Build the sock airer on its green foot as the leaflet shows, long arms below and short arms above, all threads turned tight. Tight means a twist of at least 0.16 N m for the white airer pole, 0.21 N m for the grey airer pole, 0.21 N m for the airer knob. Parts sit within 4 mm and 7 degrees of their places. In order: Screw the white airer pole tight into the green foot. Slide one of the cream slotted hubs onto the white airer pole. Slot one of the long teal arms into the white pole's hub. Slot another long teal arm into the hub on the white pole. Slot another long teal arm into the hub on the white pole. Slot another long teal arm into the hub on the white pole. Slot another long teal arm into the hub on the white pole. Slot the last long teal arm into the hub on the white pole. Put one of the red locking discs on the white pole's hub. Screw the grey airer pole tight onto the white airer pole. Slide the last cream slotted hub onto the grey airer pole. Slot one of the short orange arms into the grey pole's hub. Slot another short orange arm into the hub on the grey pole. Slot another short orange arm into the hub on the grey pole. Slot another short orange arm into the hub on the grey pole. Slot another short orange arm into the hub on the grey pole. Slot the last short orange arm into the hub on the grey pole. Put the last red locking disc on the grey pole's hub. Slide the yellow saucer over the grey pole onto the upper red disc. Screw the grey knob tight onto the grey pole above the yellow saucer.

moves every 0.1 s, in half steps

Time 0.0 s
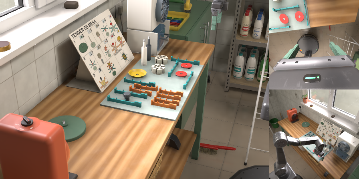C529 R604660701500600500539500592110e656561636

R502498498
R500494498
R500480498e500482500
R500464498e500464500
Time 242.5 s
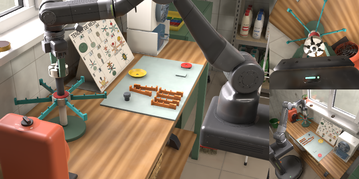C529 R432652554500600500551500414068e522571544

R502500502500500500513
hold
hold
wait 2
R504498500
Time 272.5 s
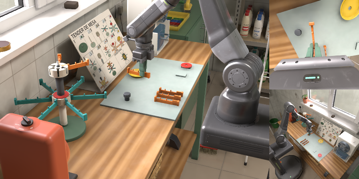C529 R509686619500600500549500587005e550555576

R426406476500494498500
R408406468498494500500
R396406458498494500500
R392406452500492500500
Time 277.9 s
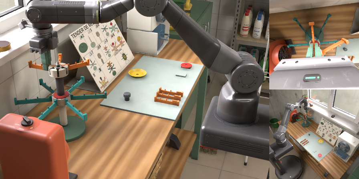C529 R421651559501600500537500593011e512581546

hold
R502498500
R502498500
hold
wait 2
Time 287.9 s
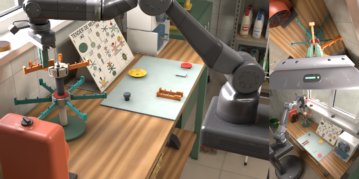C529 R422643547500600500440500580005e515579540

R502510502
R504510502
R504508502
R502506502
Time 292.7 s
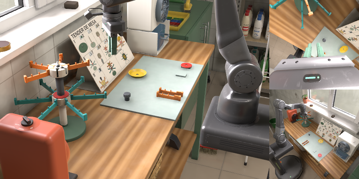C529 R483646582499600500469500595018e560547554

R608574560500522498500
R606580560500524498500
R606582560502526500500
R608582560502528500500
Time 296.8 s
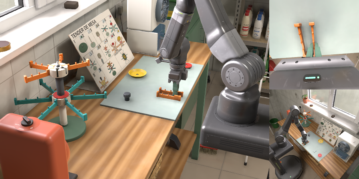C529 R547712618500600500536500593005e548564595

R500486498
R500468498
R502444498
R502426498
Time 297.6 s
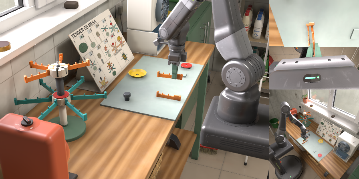C529 R543687616500600501523499597005e566548575

R428428450500428498500
R412428442498412500500
R402428434498404500500
R398428430498402500500
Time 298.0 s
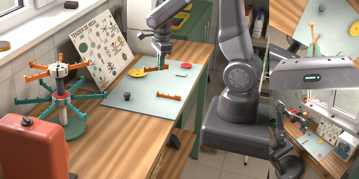C529 R525671604500600501462500593005e571544562

R396428430498402500500
R394426432498404500500
R394428430498408502500
R394428430498410502500
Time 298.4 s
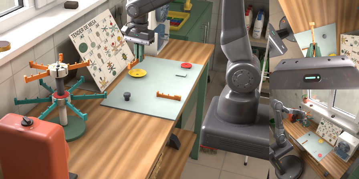C529 R502655588501600500410500544005e571544555

R394430430500412500500
R394436430500414500500
R396450430498414500500
R396466432498416500500
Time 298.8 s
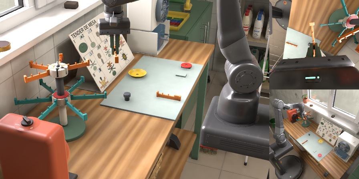C529 R479641573501600501402501479005e561546551

R396484432498420502500
R396496432498422502500
R402500436500426502500
R410502440500432502500
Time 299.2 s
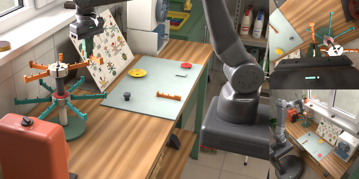C529 R457639558501600501431501428005e545554546

R428506452500444502500
R448510464498458500500
R468510480498474500500
R484510490500488502500
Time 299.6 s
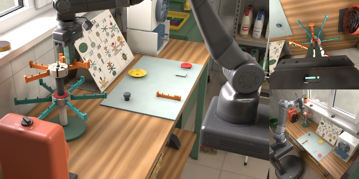C529 R444641550501600500458501409005e534561542

R496506496500496502500
hold
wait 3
R504498502
R506496504
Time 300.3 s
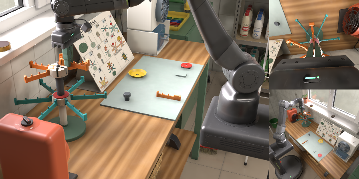C529 R443643549500600500459500409005e533561542

hold
hold
hold
R502500500
R502504500500504500500
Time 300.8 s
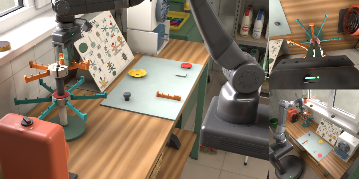C529 R443642550500600500459500409005e533561542

R502508500500506500500
R502510500
R502510500
R502508500
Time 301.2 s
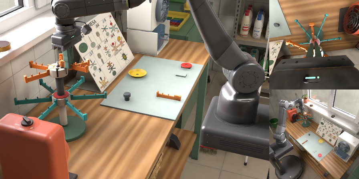C529 R443645549500600500457500410005e533562542

R504508500
R504510502
R502510502
R502508502
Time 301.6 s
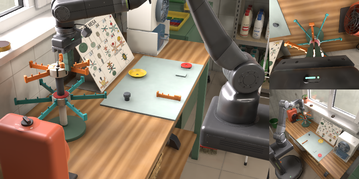C529 R443647549500600500457500410005e532562542

R504508502
R504510502
R502510500
R502508500
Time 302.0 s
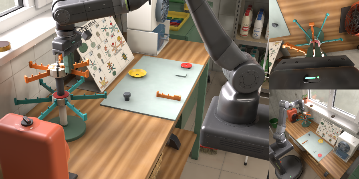C529 R443649549500600500457500410005e531563542

R502508500
R504508502
R504508502
hold
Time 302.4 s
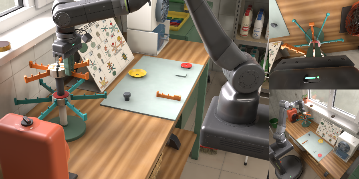C529 R443652549500600500457500410005e531563542

R502498502
R502498500
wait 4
R504498502500500500513
hold
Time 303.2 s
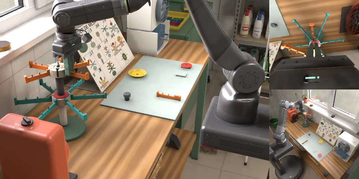C529 R443651549500600500457500410005e531563542

hold
hold
R502498500
hold
hold
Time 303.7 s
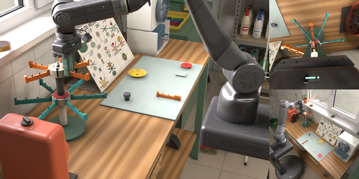C529 R443651549500600500457500410018e531563542

hold
R502486502
R504472502
R506460502
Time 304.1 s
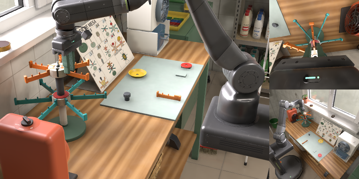C529 R443648549500600500457500410018e532562542

R508456504500504500500
R520462512500514500500
R536474522500526500500
R556486534500540500500
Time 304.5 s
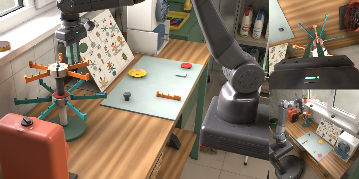C529 R448641552500600500445500417018e537559543

R574494544500554500500
R592506554500568500500
R602522560500576500500
R606542564500582500500
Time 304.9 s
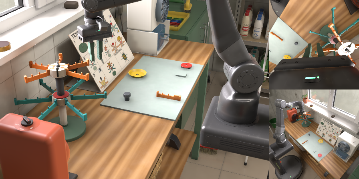C529 R468644564500600500410500456018e551551548

R606558564500584500500
R606568562500584500500
R606572562500586500500
R606574562500588500500
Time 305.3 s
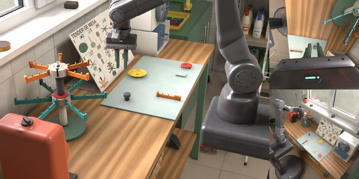C529 R491660578500600500402500520018e561546553

R606574562500590500500
R606572562500592498500
R606572562502594498500
R606574562502596500500
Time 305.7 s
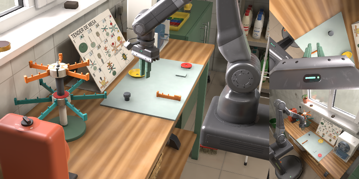C529 R514676592500600500439500579018e564546558

R604574562500598500500
R602572560500598498500
R596572558502594498500
R582570548502582500500
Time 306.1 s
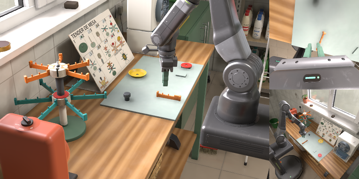C529 R536692605500600500506500600018e559549570

R564564538500566500500
R542548526500544498500
R526532516502526498500
R514514506502512500500
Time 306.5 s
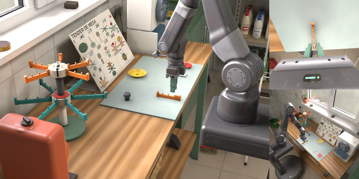C529 R544702610500600500536500593018e553555582

hold
hold
hold
R500500498
hold
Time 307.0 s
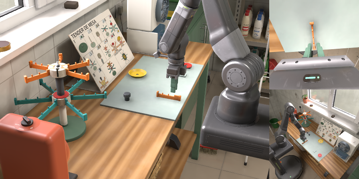C529 R544702610500600500536500593018e553555582

R500506498
R500514498
R500526498
R500534498
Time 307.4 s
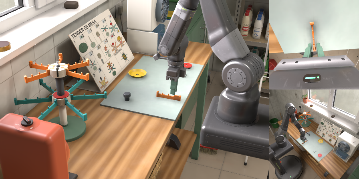C529 R544705610500600500536500593018e550558585

R500534498
R500526498
R502516498
R502508500
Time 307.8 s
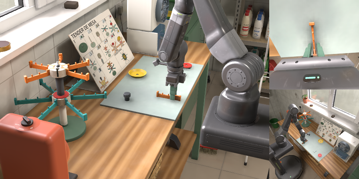C529 R544711610500600500536500593018e545562588

R502504500
hold
hold
R502498498500502500482
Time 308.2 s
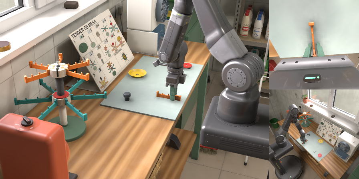C529 R544712610500600500536500593018e544563589

hold
hold
R500500498
hold
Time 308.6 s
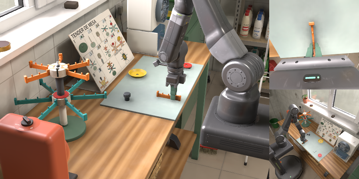C529 R544712610500600500537500593006e544563589

hold
hold
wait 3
R500500498
R500502496
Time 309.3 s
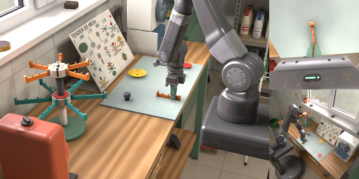C529 R544712610500600500537500593005e544563589

hold
R500502498
hold
R500498498
R500486498
R500468498500498500500
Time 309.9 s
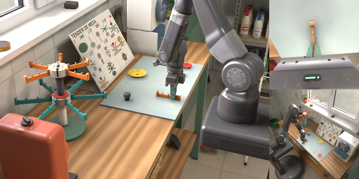C529 R544711609500600500537500593005e545562588

R496442496500494500500
R486420490500490500500
R468406478500478500500
R450402466500464500500
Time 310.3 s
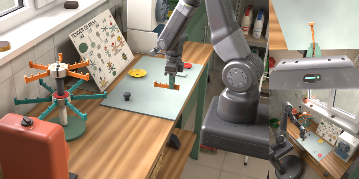C529 R540695607500600500528500596005e558551575

R428402454500450500500
R410402444500440500500
R398402438500434500500
R392400434498432500500
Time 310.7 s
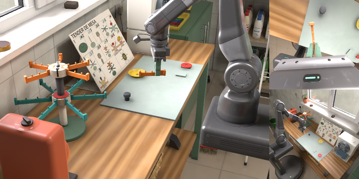C529 R521673596500600501485499599005e570544559

R390400432498434500500
R390402434498438500500
R390402434498440500500
R390404434498442500500
